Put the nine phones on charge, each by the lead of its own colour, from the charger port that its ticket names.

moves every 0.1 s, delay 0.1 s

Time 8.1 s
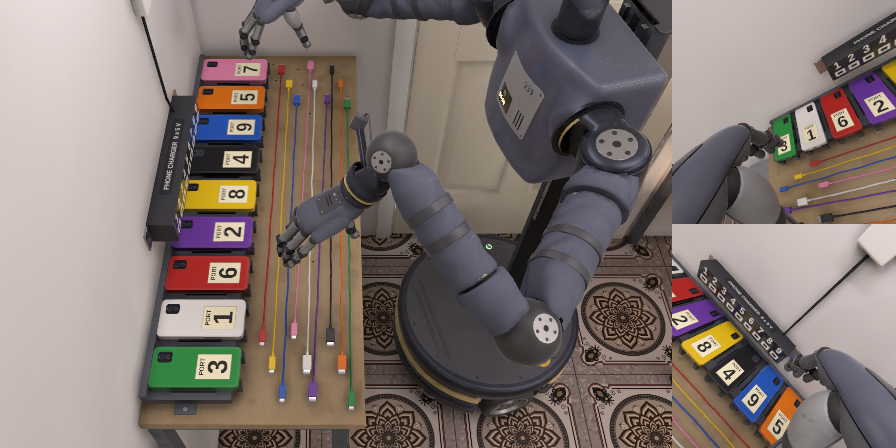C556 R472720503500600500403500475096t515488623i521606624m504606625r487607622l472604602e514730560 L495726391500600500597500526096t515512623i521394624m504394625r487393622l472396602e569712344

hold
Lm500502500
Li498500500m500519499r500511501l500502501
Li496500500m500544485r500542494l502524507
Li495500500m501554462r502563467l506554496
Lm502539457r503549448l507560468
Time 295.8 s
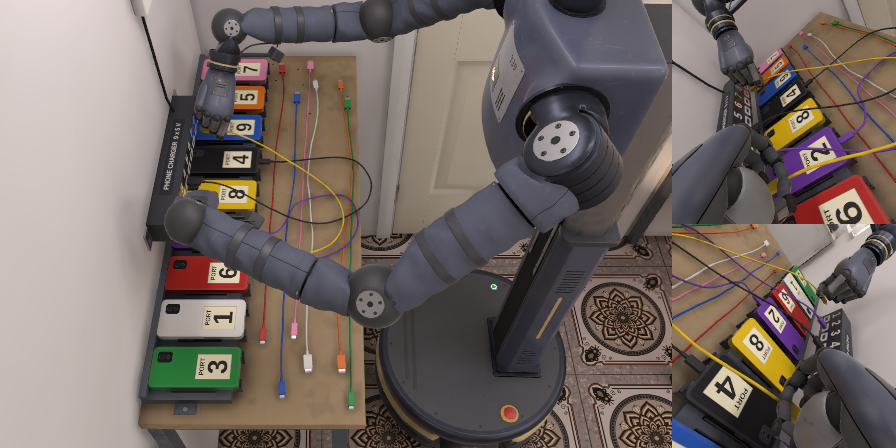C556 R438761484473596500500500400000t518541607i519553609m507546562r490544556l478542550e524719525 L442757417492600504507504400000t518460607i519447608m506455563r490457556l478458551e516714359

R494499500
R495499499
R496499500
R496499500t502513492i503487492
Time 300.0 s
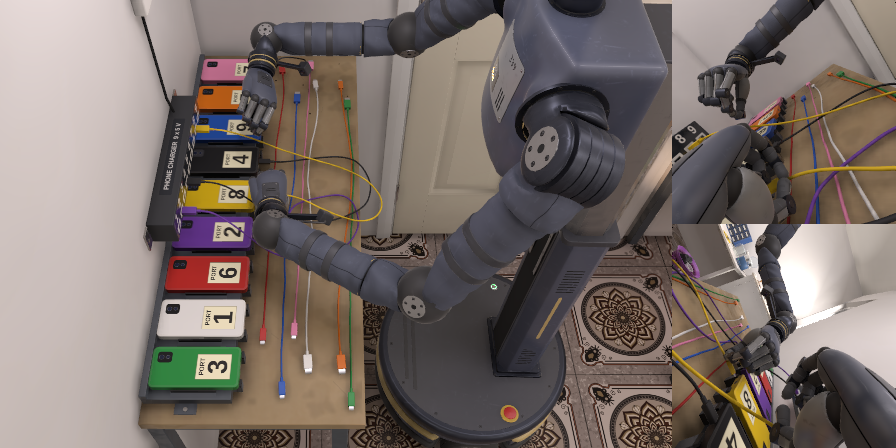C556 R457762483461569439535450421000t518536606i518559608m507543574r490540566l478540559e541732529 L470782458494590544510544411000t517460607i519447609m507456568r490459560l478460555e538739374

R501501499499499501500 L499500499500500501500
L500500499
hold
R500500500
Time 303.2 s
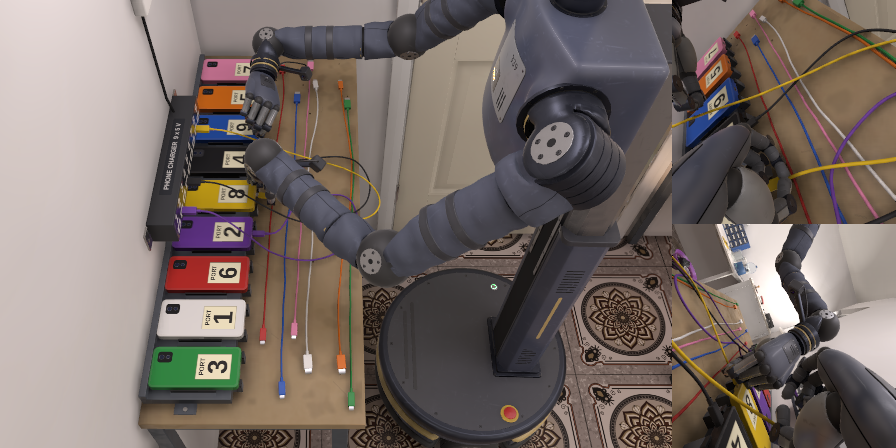C556 R457763482460567437537449423000t518536606i518559608m507543574r490540566l478540559e540732528 L466783457492598481507482402000t518460607i520447609m507455562r490457556l478458550e521727383

Lt502483489i502515489
Lt502481487i503517487
Lt503480486i504518486
Lt503478484i504520484
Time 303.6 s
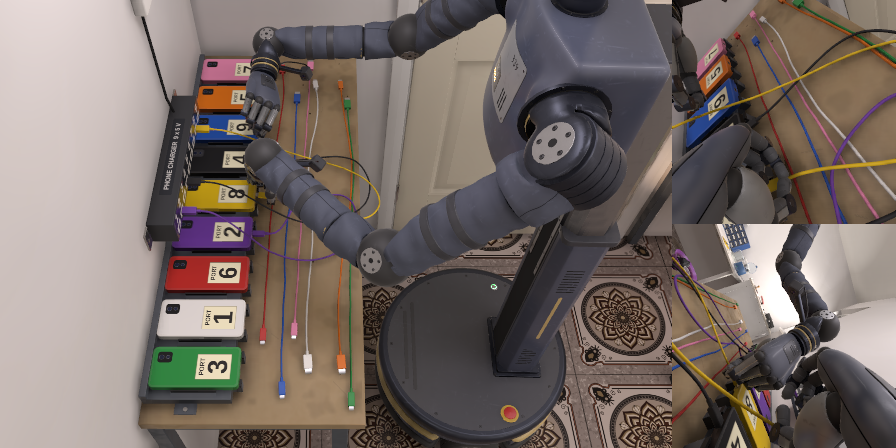C556 R458763482460567437537449423000t518536606i518559608m507543574r490540566l478540559e540732528 L466783457492598481507482402000t518460607i519448608m507455562r490457556l478458550e521727384

L495500499
L497499500
L499499501
L502500501
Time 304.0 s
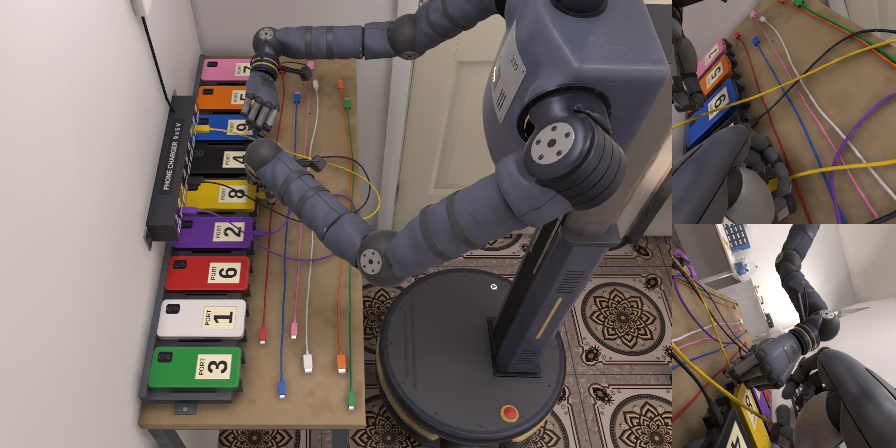C556 R457763482460567437537449423000t518536606i518559608m507543574r490540566l478540559e540732528 L467783457492598481507482402000t518460607i519448608m507455562r490457556l478458550e521727383

L504500500
L504500500500500500500i504520484
L504500500t502482488i503517488
Lt502486491i503513491m500499499r500499499
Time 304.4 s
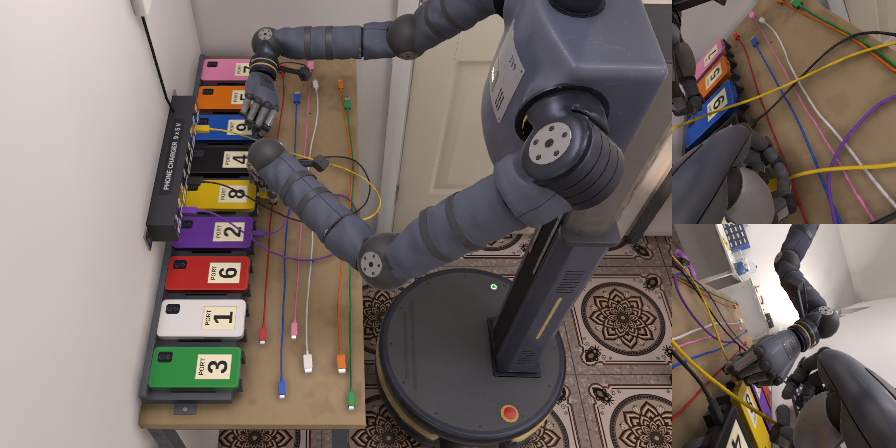C556 R457763482461567437537449423000t518536606i518559608m507543574r490540566l478540559e540732528 L468783457492598481508482402000t518459607i519448608m507455562r490457556l478458550e522727383

Lt501489493i502510493
hold
Lt502488493i503511493m500500501
L500500500502500500500t501490494i502509494
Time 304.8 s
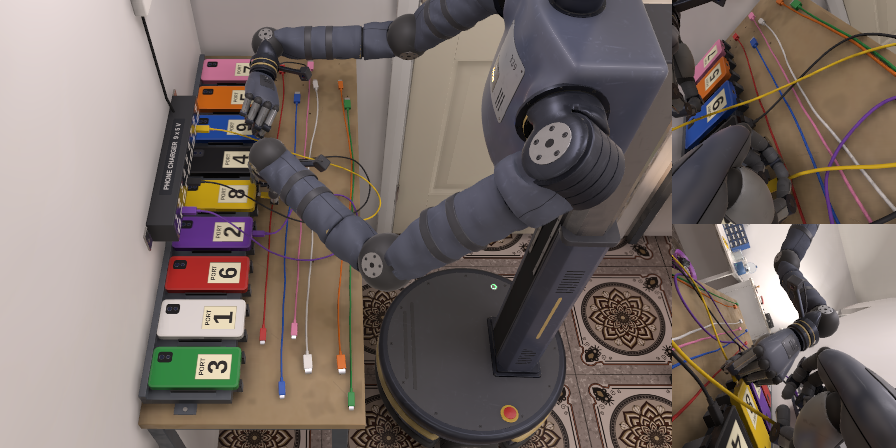C556 R457763482461567437537449423000t518536606i518559608m507543574r490540566l478540559e540732528 L468783457492598481508482402000t517460607i519448608m507454561r490456555l478458550e522728382

L500499500505500500500t501492495i502507495r500500501
L500499499510500500500t501493496i501506496
L501500498515500500500t500496498i500503498m500501501l500500501
L501500497518500501500m500501503r500501502l500501502
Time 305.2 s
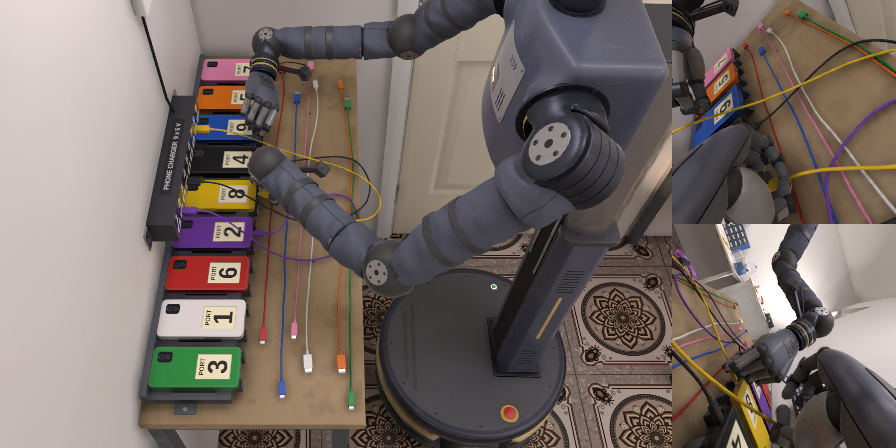C556 R457763482461567437537449423000t518536606i518559608m507543574r490540566l478540559e540732528 L468783457492599492508493401000t518460607i519447609m507454562r490456556l478458550e524729380

L500500497519499501500m500501504r500502503l501501503
L500500498519499501500l501501503
L500500499519500500500m500500502r500501502
L501501499519500500500m500500502
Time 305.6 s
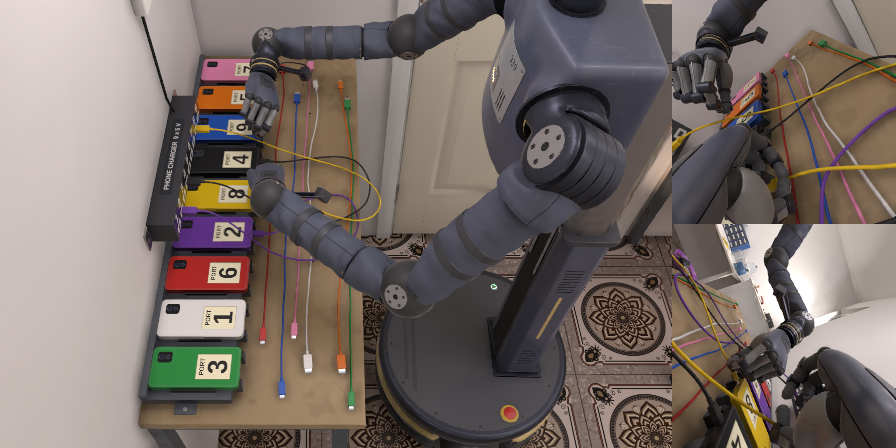C556 R457763482461567437537449423000t518536606i518559608m507543574r490540566l478540559e540732528 L468783457491597521508521403000t517460607i519447609m507456566r490458559l479459554e531734374

L501501498518500501500r500500501
L500501498518500501500
L500501499519500501500
L501501500517500500500l500500501
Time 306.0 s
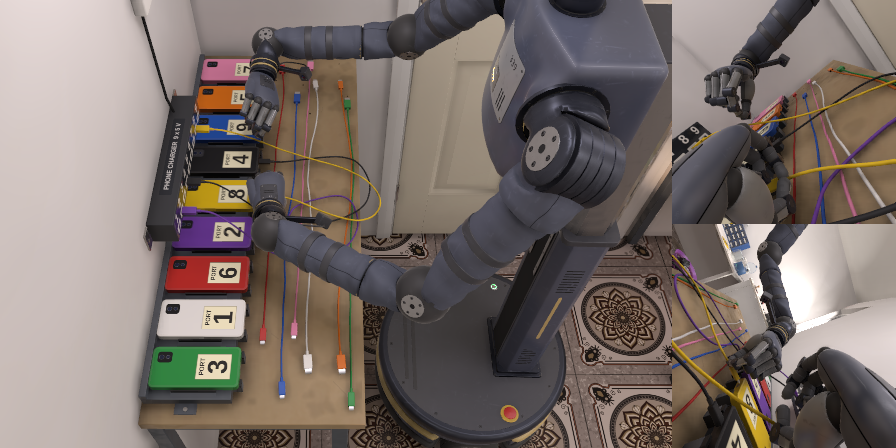C556 R457763482461567437537449423000t518536606i518559608m507543574r490540566l478540559e540732528 L468783458490588547508548413000t517460607i519447609m507456568r490458560l479459554e538739374

L501501500513500500500
L500501500508500501500
hold
hold
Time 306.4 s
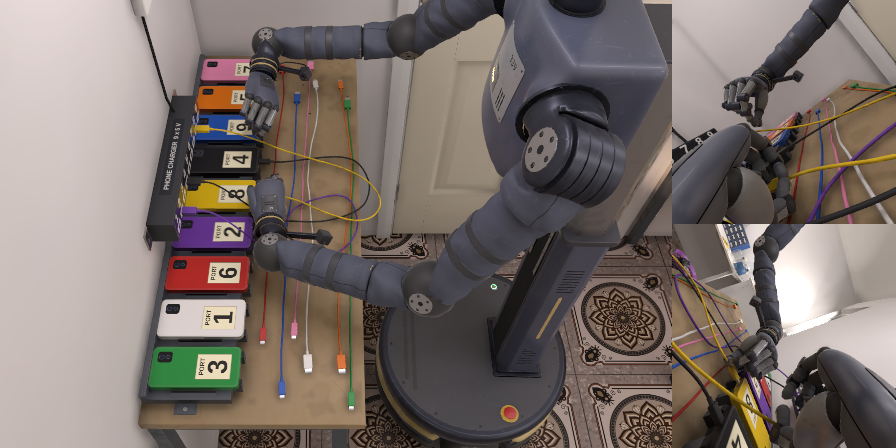C556 R457763482461567437537449423000t518536606i518559608m507543574r490540566l478540559e540732528 L468783458489578561508562422000t517460607i519447609m507456568r490458560l478459555e541741377

hold
Lt501497498
Lm500500501r500501501
Lm500501502l501501501
Li501503498r500501502
Lt500497499m500500502l501501501
Li500503499l500500501
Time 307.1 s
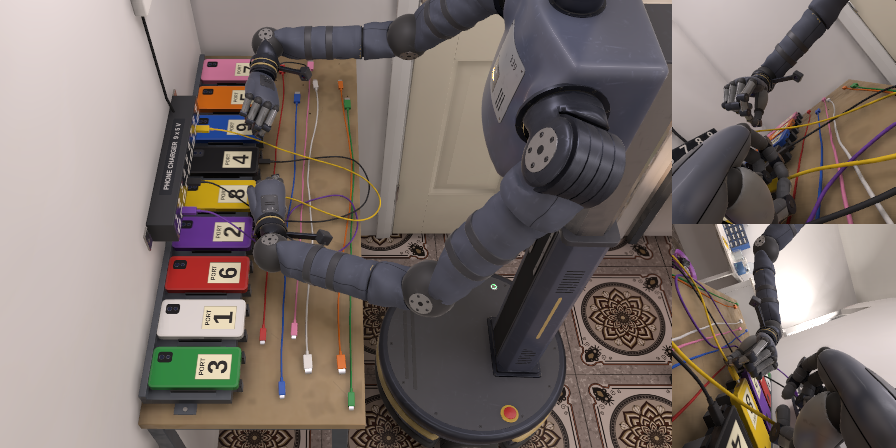C556 R457763482461567437537449423000t518536606i518559608m507543574r490540566l478540559e540732528 L468783458489579561508562422000t517460607i519447609m507457570r490460562l479460556e541741378

Lt500498499r500500501l500500501
Lm500500501
Lr500500501
Ll500500501
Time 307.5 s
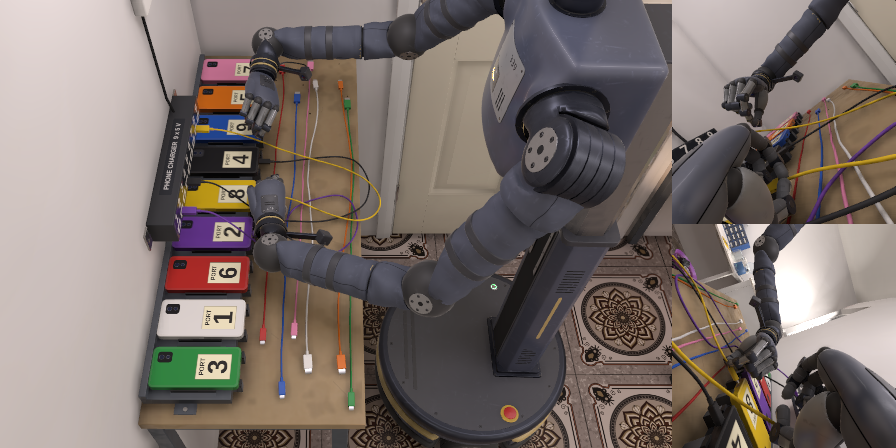C556 R457763482461567437537449423000t518536606i518559608m507543574r490540566l478540559e540732528 L468783458489579561508562422000t517460608i519447609m507456571r490460563l479461557e541741378

hold
hold
hold
hold
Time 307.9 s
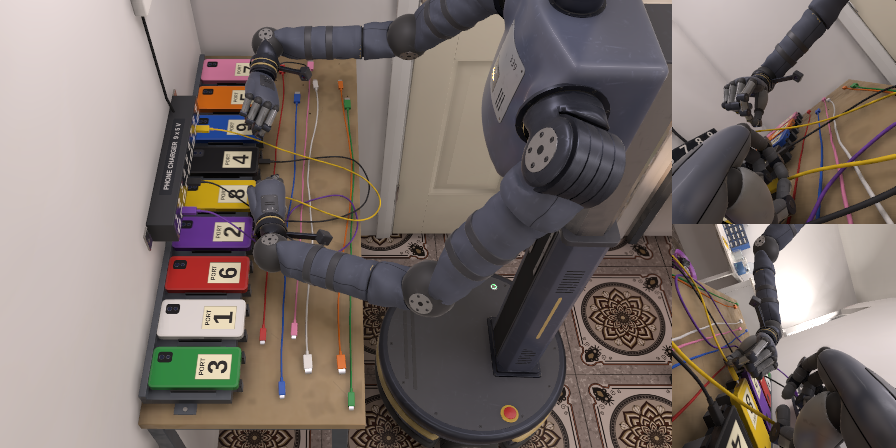C556 R457763482461567437537449423000t518536606i518559608m507543574r490540566l478540559e540732528 L468783458489579561508562422000t517460608i519447609m507456571r490460563l478461558e541741378

Lm499500501
hold
Lm500500501r500500501
hold
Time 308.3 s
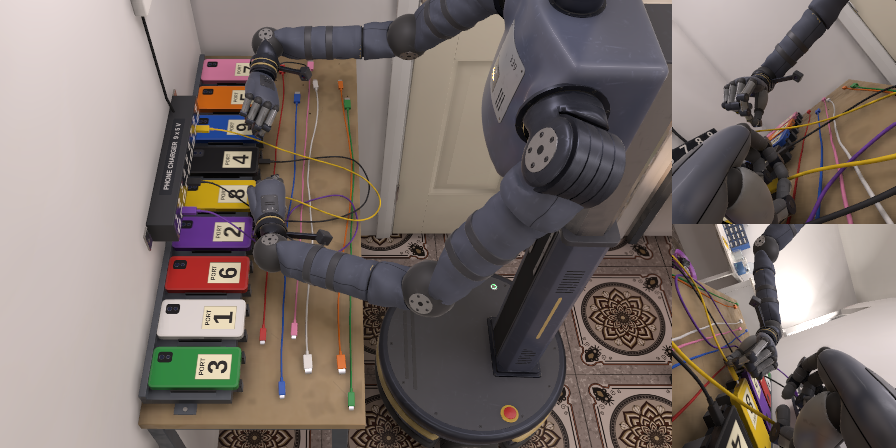C556 R457763482461567437537449423000t518536606i518559608m507543574r490540566l478540559e540732528 L468783458489579561508562422000t517460608i519447609m506457572r490460564l478461558e541741378

hold
hold
hold
hold
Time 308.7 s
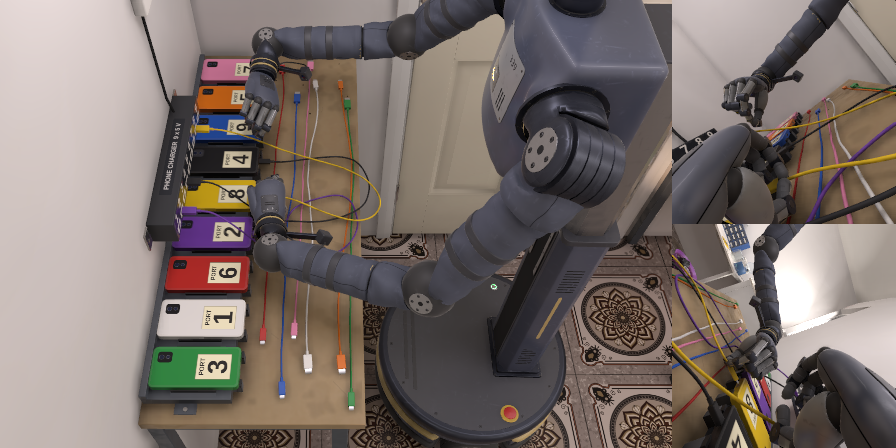C556 R457763482461567437537449423000t518536606i518559608m507543574r490540566l478540559e540732528 L468783458489579561508562422000t517460608i519447609m507457572r490460564l478461558e541741378

hold
Lt501494496i501506496
L500499500496500499500t502488493i502511493m500500498r500500498l501500498
L500499501492500499500t503483489i504515489m500500497r500500497
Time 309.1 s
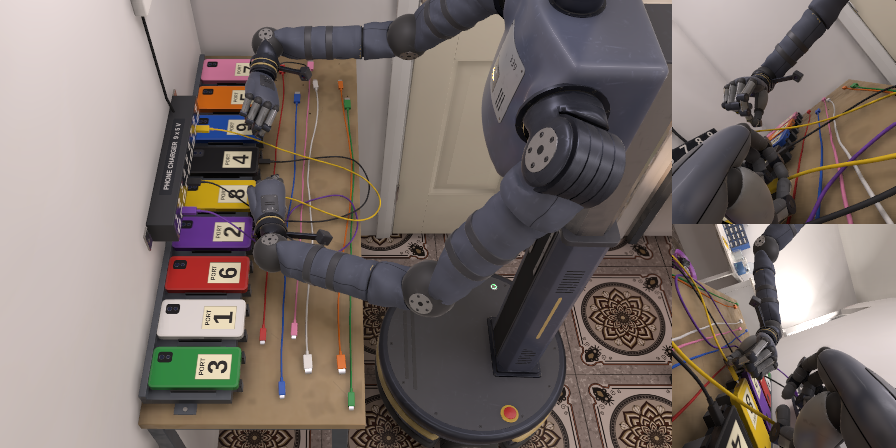C556 R457763482461567437537449423000t518536606i518559608m507543574r490540566l478540559e540732528 L468783458490579560508561421000t517460607i519447609m507457572r490460564l478461558e541741378

L500499501487500499500m500500497l501499498
L500499500484500498500t501488493i501511493m500500497r500500497l501499498
L499498500482500498500t501489493m500500497l500500498
L499498501481500498500i502511493m500500497r500500497l500500498
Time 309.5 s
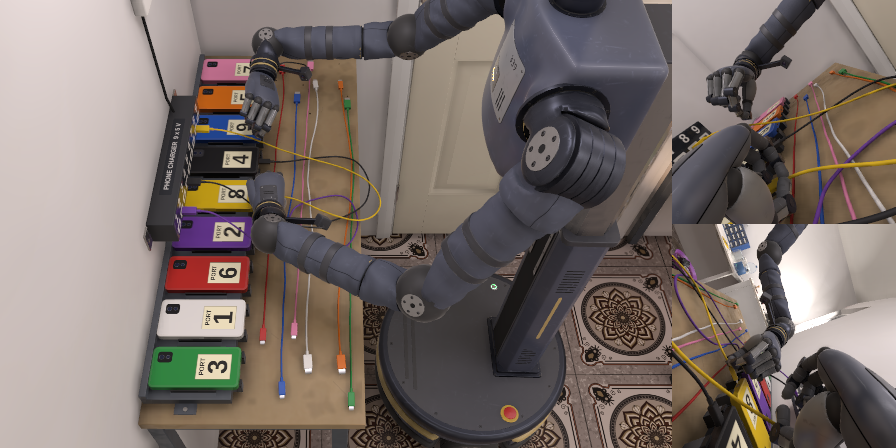C556 R457763482461567437537449423000t518536606i518559608m507543574r490540566l478540559e540732528 L468783458492590543509543410000t518460607i520447609m507457568r490460561l479460555e538739374

L499498502482500498500t501488492i501512492m500500497l500500498
L500499501482500497500t501487492m500500497r500499497l500499498e480486501
L500499501482500497500m500499498l500499498
L499499501482500498500
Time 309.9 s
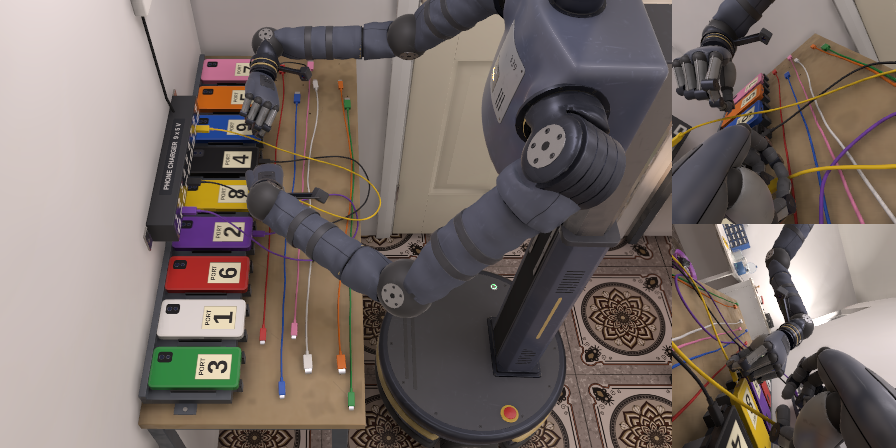C556 R457763482461567437537449423000t518536606i518559608m507543574r490540566l478540559e540732528 L468783457495599516510516402000t517460607i519447609m507456564r491459557l479459552e530733373

L500499501486500498500t501489493i502511493m500499499r499499499l500499499
L500499501490500499500
L500500500494500499500r499498499
Lt501489493
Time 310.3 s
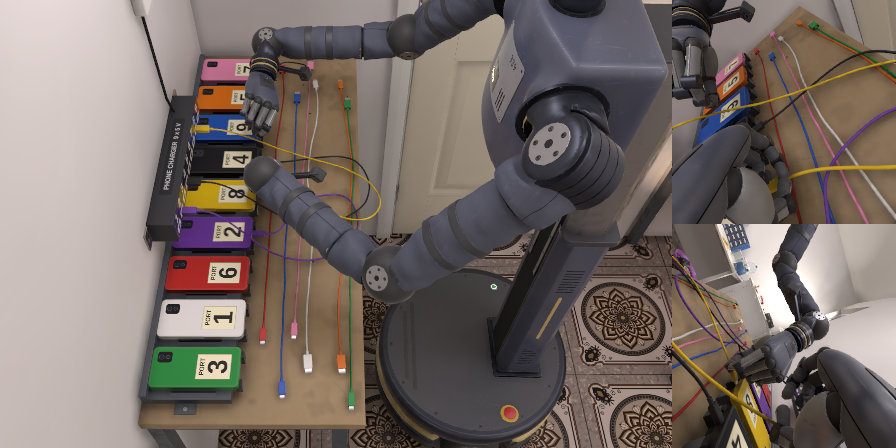C556 R457763482461567437537449423000t518536606i518559608m507543574r490540566l478540559e540732528 L468783457497600496510497401000t518460607i520447609m507455563r490458556l478458551e524729377

hold
Lt501488493
Lt501488492i501512492
Lt501487492
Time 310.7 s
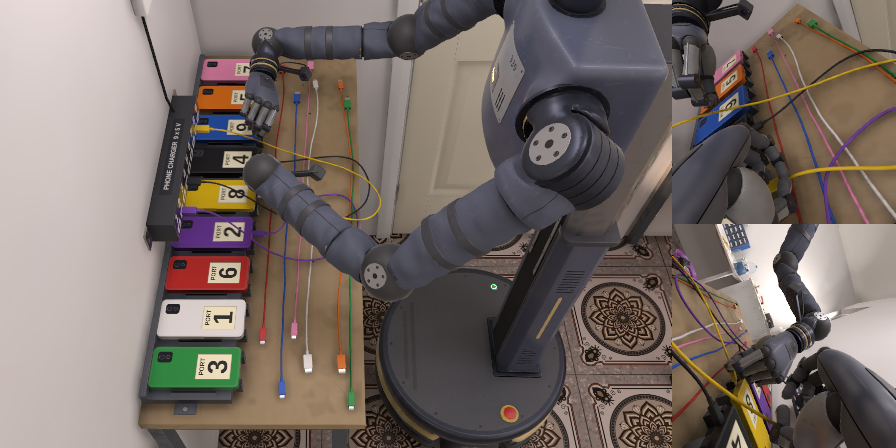C556 R457763482461567437537449423000t518536606i518559608m507543574r490540566l478540559e540732528 L468783457498600496510496401000t518460607i520447609m507455563r490457556l478458551e523728378

hold
L501500501t502486491i502513491
hold
hold
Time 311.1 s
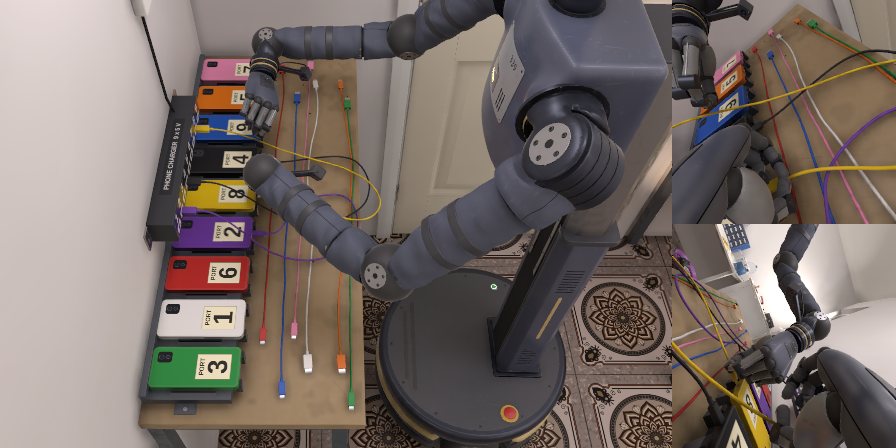C556 R457763482461567437537449423000t518536606i518559608m507543574r490540566l478540559e540732528 L468783457498600496510496401000t518460607i519447609m507455563r490457556l478458551e523728378

Lt502485490i503514490
hold
L500500500500500501500t502484490i503515490
L499500499499499502500
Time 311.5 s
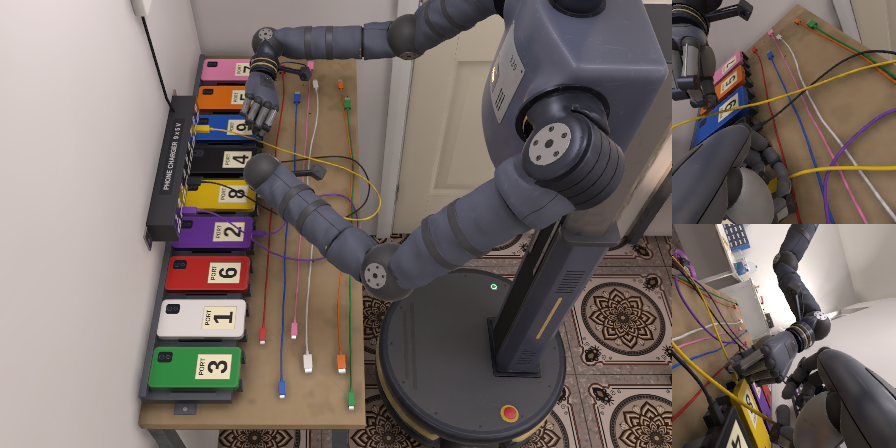C556 R457763482461567437537449423000t518536606i518559608m507543574r490540566l478540559e540732528 L468783457497600496510496401000t517459607i519447609m507455563r490457556l478458551e523728378

L499500499498498503500
L499500500498497503500
L499500500498498503500
hold
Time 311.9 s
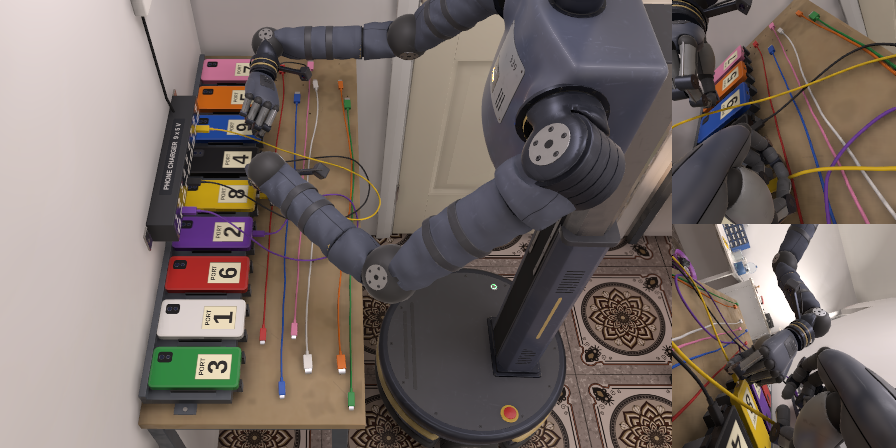C556 R457763482461567437537449423000t518536606i518559608m507543574r490540566l478540559e540732528 L468783457494600493514494401000t517459607i519447609m507455563r490457556l478458551e524729377

hold
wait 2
L499501500
L498501500
L497500500
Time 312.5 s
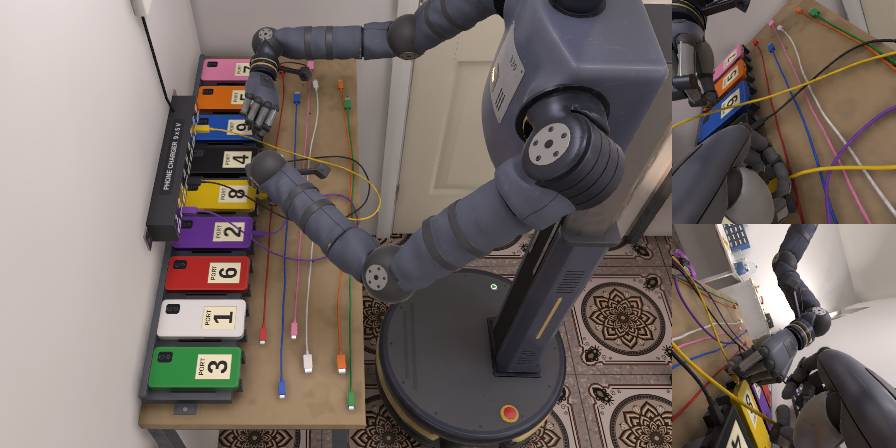C556 R457763482461567437537449423000t518536606i518559608m507543574r490540566l478540559e540732528 L467783457493599492514493401000t517459607i519447609m507455563r490457556l478458551e524729377

L496499500t502488492i503511492m500499499
L495499500t502487491i503512491
L494500499t502485490i503514490
Lt503483489i504516489m500500501
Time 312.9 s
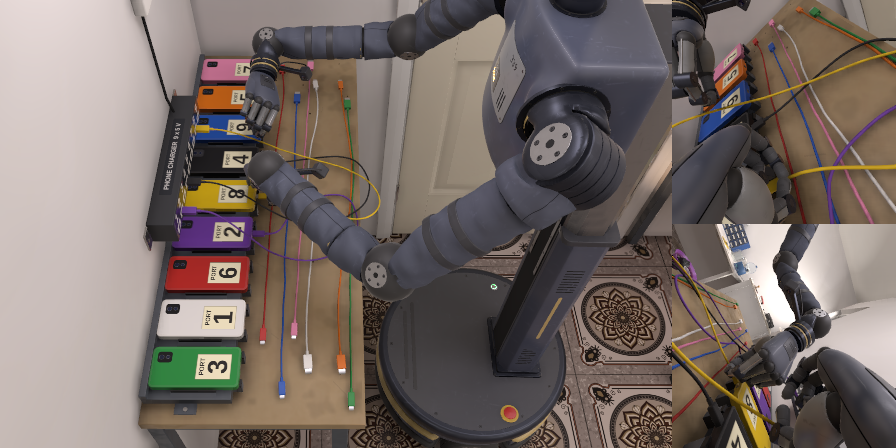C556 R457763482460567437537449423000t518536606i518559608m507543574r490540566l478540559e540732528 L467783457493599492513493401000t518460607i519447608m507454562r490457556l478458551e523728378

L494500499500499500500t503481487i504517487
Lt503479485i504519485
L495500498t504478484i505520484
hold
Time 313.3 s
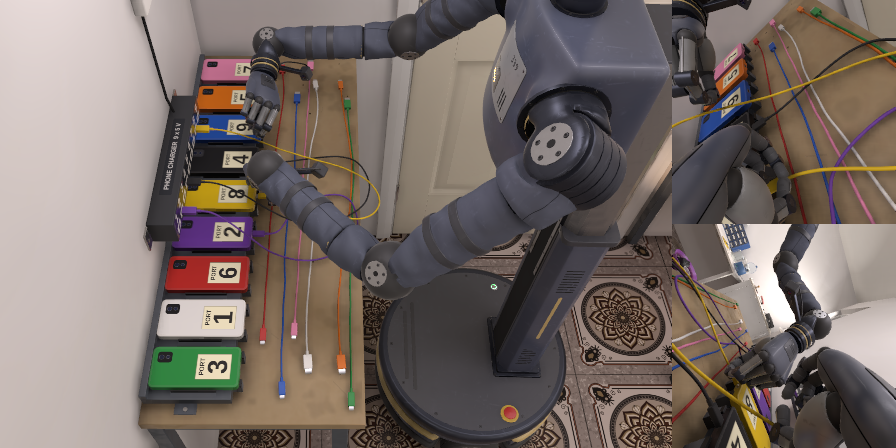C556 R458763482460567437537449423000t518536606i518559608m507543574r490540566l478540559e540732528 L467783457493599492514493401000t518459607i519448608m507455563r490457556l478458551e523728379

hold
L494500498
L493500497
L492500497
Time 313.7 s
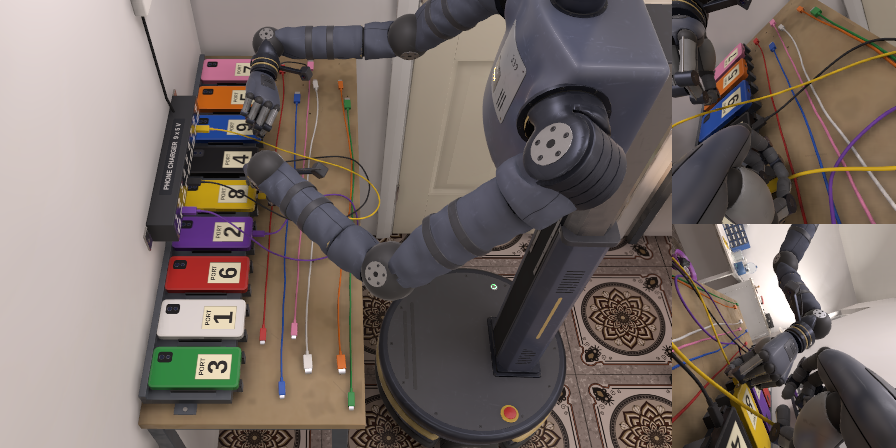C556 R458763482460567437537449423000t518536606i518559608m507543574r490540566l478540559e540732528 L466783457493599492514493401000t518459607i519448608m507454563r490457556l478458551e523728378

L490500497
L489500497
L488499497
L487499497
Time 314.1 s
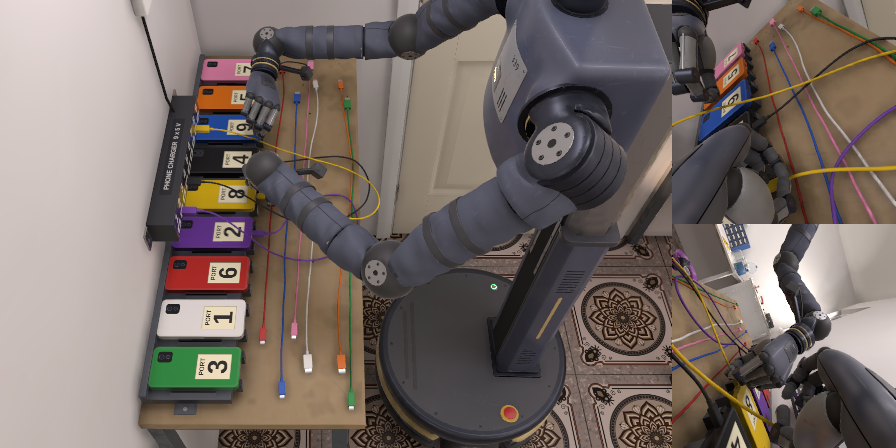C556 R458763482460567437537449423000t518536606i518559608m507543574r490540566l478540559e540732528 L466783457493599492513493401000t518459607i519448608m507454563r490457556l478458551e523728379

L486499496t503478484
hold
hold
L489500496
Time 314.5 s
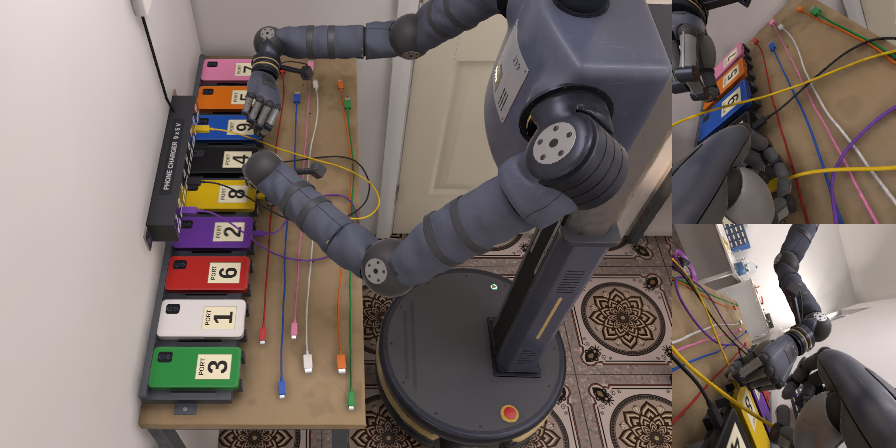C556 R458763482460567437537449423000t518536606i518559608m507543574r490540566l478540559e540732528 L466783457493599492513493401000t518460607i519448608m507454563r490457556l478458551e522728379

L491500497499499501500
L492499497495499500500
L492499498490499500500
L492499499487499500500
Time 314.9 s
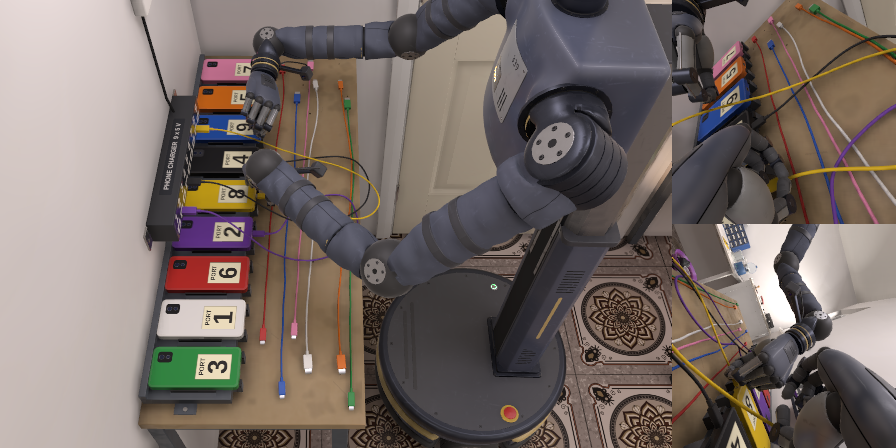C556 R458763482460567437537449423000t518536606i518559608m507543574r490540566l478540559e540732528 L466783457493599489513490401000t518460607i519448608m507454563r490457556l478458551e522727380

L491499499488499500500
L489499498495500501500
L487499496502500501500
L486499495504499501500
